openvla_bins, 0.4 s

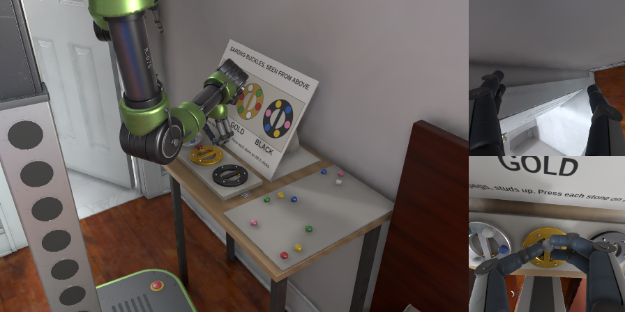R -57 -43 1350, 1 85 53, 70 38 -61, 8, tips 0 -13 129, 12 12 131, -12 11 131. L -299 -568 1791, 9 15 98, 16 97 -16, 126, tips 0 75 145, 12 -74 147, -12 -74 147. Base. Camera 749, -1 -84 -54

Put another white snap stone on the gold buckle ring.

126 130 134 128 128 128 0 128 128 128 128 128 128 128 128 128 128 128 128 128 128 128 255 128 128 128 128 128 128 128 128 128 128 128 128
